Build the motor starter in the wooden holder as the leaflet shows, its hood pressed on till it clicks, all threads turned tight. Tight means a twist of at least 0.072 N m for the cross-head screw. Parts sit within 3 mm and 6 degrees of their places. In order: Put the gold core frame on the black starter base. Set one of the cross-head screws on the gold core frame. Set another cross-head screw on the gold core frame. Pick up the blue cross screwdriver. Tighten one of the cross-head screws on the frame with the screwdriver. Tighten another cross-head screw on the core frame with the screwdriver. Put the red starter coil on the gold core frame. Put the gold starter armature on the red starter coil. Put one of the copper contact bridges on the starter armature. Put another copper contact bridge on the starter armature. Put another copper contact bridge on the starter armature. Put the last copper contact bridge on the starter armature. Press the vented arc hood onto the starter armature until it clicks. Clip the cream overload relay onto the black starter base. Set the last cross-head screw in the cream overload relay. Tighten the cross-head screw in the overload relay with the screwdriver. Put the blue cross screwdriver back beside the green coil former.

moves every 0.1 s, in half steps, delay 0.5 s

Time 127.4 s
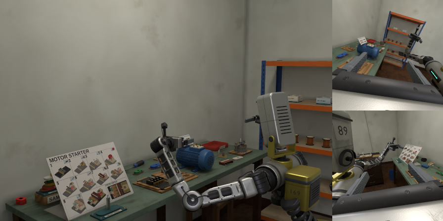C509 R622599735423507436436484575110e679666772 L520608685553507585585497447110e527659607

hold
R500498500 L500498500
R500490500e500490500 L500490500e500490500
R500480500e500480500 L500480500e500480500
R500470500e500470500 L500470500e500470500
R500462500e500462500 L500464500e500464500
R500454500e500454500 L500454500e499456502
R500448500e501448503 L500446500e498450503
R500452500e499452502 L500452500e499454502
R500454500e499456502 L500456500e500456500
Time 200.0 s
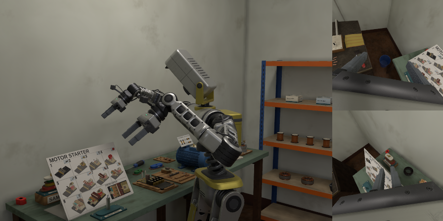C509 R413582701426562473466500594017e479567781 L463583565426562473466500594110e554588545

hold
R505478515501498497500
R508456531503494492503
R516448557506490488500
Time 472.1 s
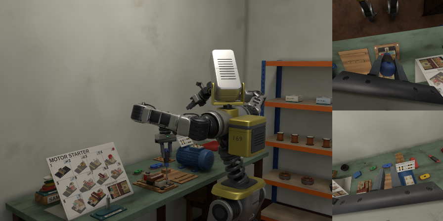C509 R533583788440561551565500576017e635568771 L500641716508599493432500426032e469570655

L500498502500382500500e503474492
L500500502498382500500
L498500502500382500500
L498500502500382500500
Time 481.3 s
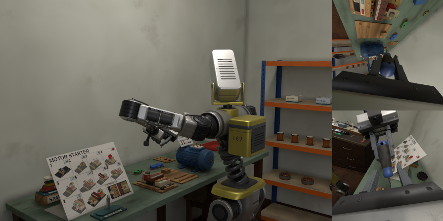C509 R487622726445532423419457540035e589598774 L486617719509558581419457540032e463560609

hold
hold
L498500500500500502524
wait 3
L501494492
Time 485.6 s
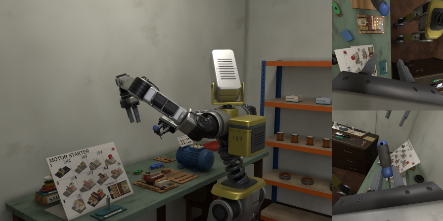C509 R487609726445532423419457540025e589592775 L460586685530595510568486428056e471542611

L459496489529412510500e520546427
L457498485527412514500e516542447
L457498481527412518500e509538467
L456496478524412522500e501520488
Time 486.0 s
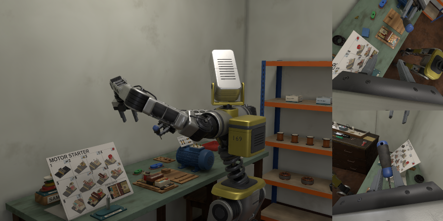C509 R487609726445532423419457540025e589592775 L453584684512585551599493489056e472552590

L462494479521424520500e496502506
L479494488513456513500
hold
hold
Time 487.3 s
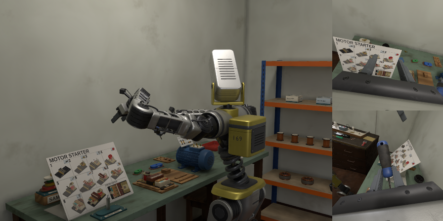C509 R487609726445532423419457540025e589592775 L439583678440561551565500576056e475561579

B504500516
B507500526
R498500498 L498500498 B509500535
L498500498 B512501544
B514501552
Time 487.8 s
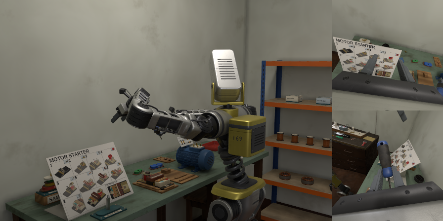C509 R486609726446532422419457539025e588592776 L438583678439561551564500577056e475561579

B515501559
R498500500 B516501565
L501500498 B518501571
B520501576
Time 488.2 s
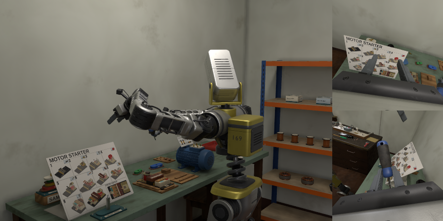C509 R477609718454532417415457531025e573592778 L434583666435561544556500583056e480561571

B521501579
B521502582
B521502583
L501500498 B521502583
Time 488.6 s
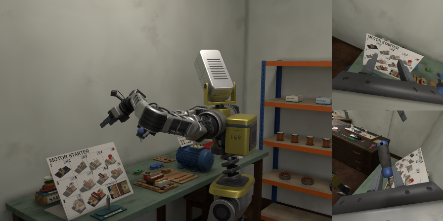C509 R458609699473532409410457512025e544592779 L428583638427561529537500593056e492561557

B521501582
B521501580
B520501577
B519502572
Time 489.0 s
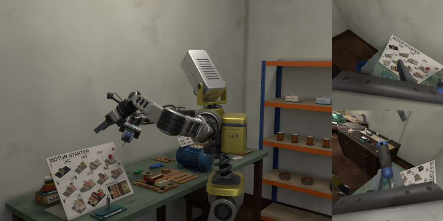C509 R445609676493532406410457493025e507592771 L428583610422561513517500599056e510562544

B517501567
B516501560
B514501553
L499500503 B512501546
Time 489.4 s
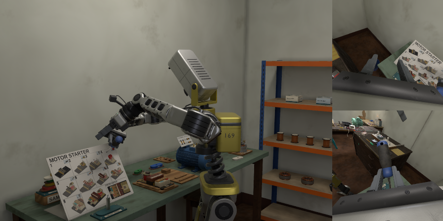C509 R436609649515532407414457471025e474592756 L435583581421561494493500600056e531562535

B509500538
R501498502 B507500528
B505500518
L498500501 B502500509
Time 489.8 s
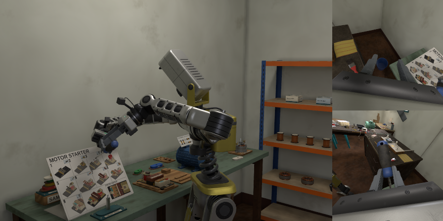C509 R433609627532532411421457456025e451592739 L445583560424561480475500597056e547562532

R499500503 L498500501
hold
hold
hold
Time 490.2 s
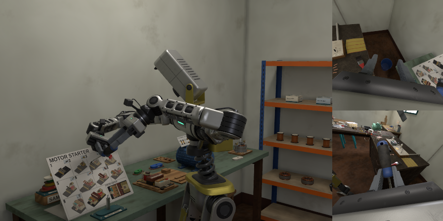C509 R434609616540532414425457449025e442592729 L451583550426561473466500594056e555561532

R499502521502516499500
R496504548504532500500
R493502574508548498500
R491500584510556498500
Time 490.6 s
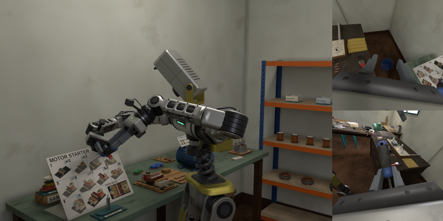C509 R434609616540532414425457449025e442592729 L452583550426561473466500594056e556561532

R492494577507552497500
R492490563505542496500
R491490557505538496500
R487490552505536496500
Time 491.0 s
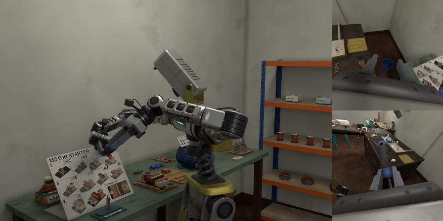C509 R433610627516536408414460469025e447588742 L452583550426561473466500594056e556561532

R485488547505532496500e535458528
R483490543505530496500e532496531
R478490543503530496500e531516529
R460486552502540495500
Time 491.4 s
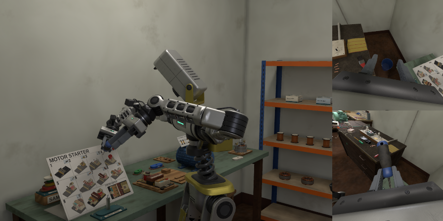C509 R431608641488539409407462497025e457575758 L452583550426561473466500594056e556561532

R437480563506554493500
R424476573505562491500
R422474579503564492500
R433476582503564492500
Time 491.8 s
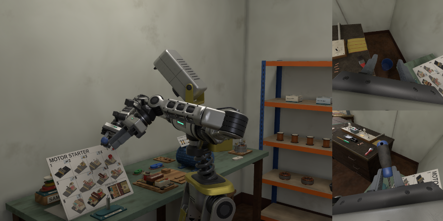C509 R427606650469542415408465517025e465572765 L452583550426561473466500594056e556561532

R442476584502564490500
R453480588500564491500e502488499
R464482592500564491500e504484503
R475486598499564489500
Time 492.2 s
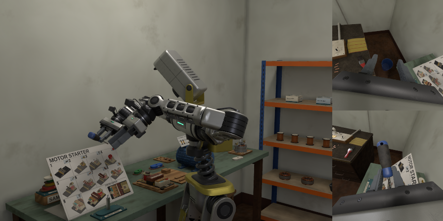C509 R414601664441546433419469550025e469575769 L452583550426561473466500594056e556562532

R485490600498564490500
R494494600498564490500
R499500602496564491500
R502504603496562491500
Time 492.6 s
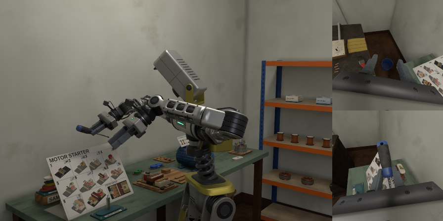C509 R403596685419551471453473584025e471573769 L452583550426561473466500594056e556561532

R503510605496562491500
R504516602494564492500
R504522602493564494500
R503528600493564494500
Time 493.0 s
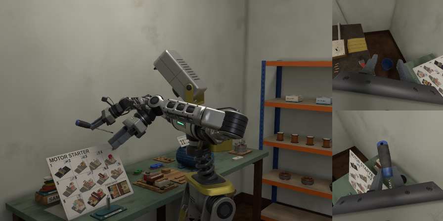C509 R401595707418556507494479598025e471573770 L452583550426561473466500594056e556561532

R505534599493564494500
R506542599492562497500e502502499
R507550596493562499500
R509556595491562500500
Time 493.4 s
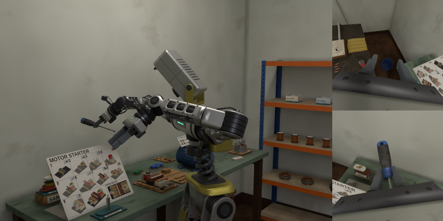C509 R402599729432561540538483591025e472574770 L452583550426561473466500594056e556561532

R510562592491560500500
R516566585492558502500
R523572578493556503500
R531576571493552503500
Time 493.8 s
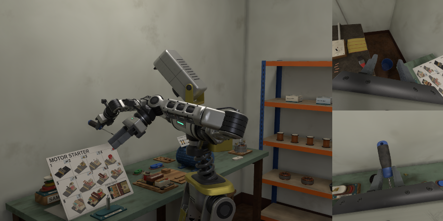C509 R403606747453565560571487569025e473575771 L452583550426561473466500594056e556561532

R537578569493550503500
R539578568495548503500
R535578565495544504500
R535578565495540504500
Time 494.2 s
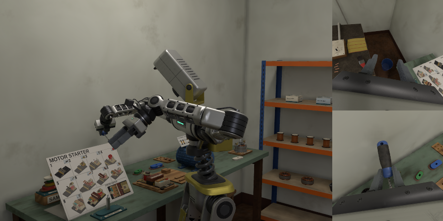C509 R407623767485569570595492529025e473578771 L452583550426561473466500594056e556561532

R536576567495538504500
R539574568495536504500
R543570568498532505500
R548566566498530505500
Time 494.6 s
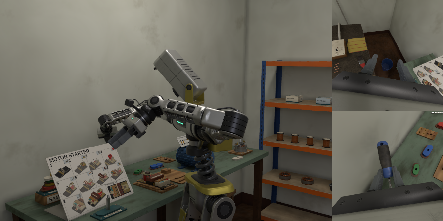C509 R414638780505572569600494499025e475581772 L452583550426561473466500594056e556561532

R557564564497528504500
R563560563499524503500
R566556562499522503500
R567554559499520503500
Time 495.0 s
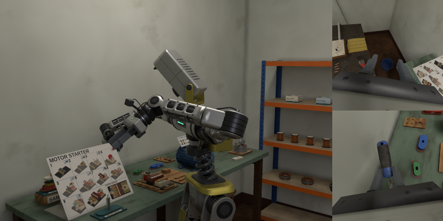C509 R422654795521574564596497472025e475583773 L452583550426561473466500594056e556561532

R569552558499520503500
R554548545499516503500
R530544526499508503500
R511538508501502502500
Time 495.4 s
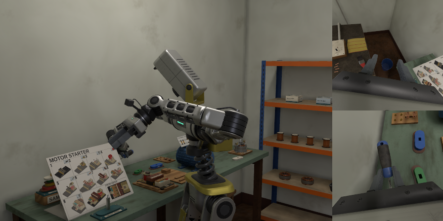C509 R437669810532576557588499453025e478585774 L452583550426561473466500594056e556561532

R503530501
R500522500
R498516501
hold
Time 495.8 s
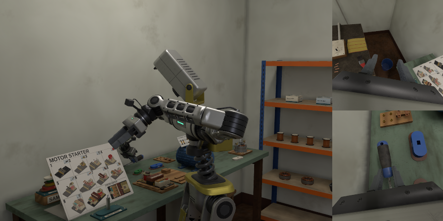C509 R447679818535577554583500445025e478587774 L452583550426561473466500594056e556561532

R500502500
hold
hold
R499500498
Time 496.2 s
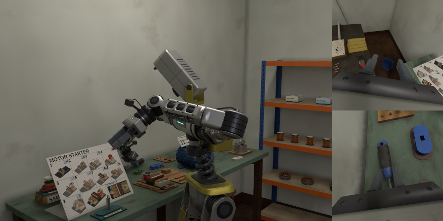C509 R447684818535576554583500445025e475589772 L452583550426561473466500594056e556561532

hold
R500500500500502500525
R500500500
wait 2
R500498500
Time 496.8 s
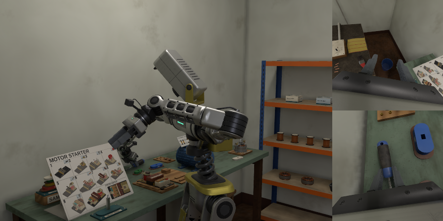C509 R447684818535576554583500445025e475590772 L452583550426561473466500594056e556561532

R498488496
R497474495
R494462492
R493452490
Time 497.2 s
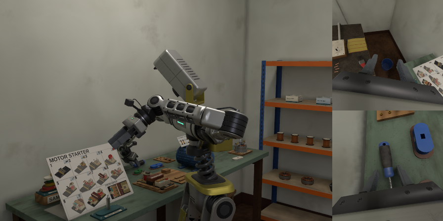C509 R447684818536576554583500444050e474590772 L452583550426561473466500594056e556561532

R491444486
R491436486
R491428485
R491426485499500498500
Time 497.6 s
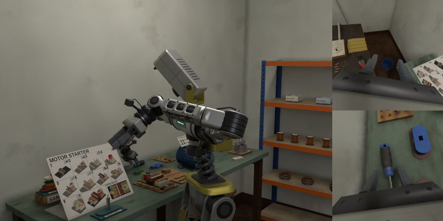C509 R446678817536577554583501444050e477587774 L452583550426561473466500594056e556561532

R491436486
R493452490
R495474494
hold
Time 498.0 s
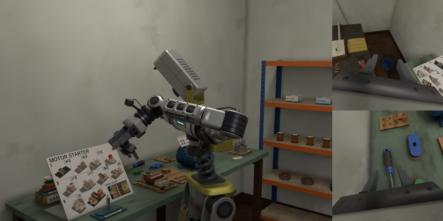C509 R444665814535577554583501444050e485584777 L452583550426561473466500594056e556561532

hold
hold
hold
hold
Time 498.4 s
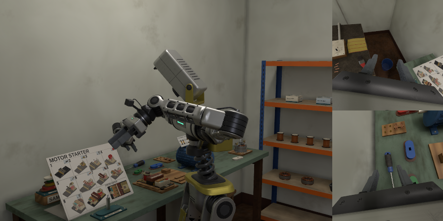C509 R443655812536577553583500444050e489583779 L452583550426561473466500594056e556561532

R503502501
hold
hold
hold
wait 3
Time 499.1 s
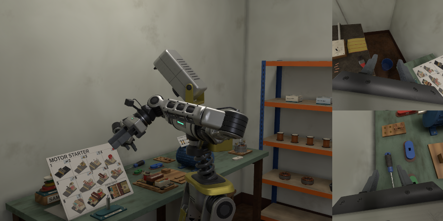C509 R443655812536576553583500444050e489583779 L452583550426561473466500594056e556561532

hold
hold
hold
hold
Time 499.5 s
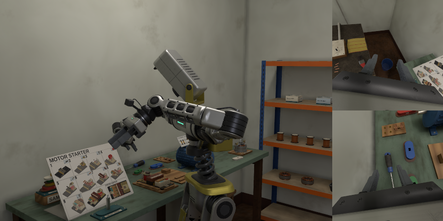C509 R443655812536576553583500444050e489583779 L452583550426561473466500594056e556561532

hold
hold
hold
hold
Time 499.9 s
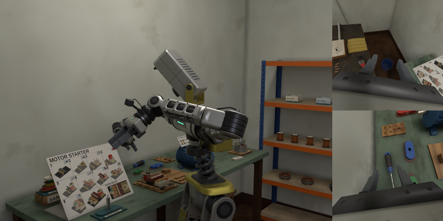C509 R443655812536576553583500444050e489583779 L452583550426561473466500594056e556561532

done
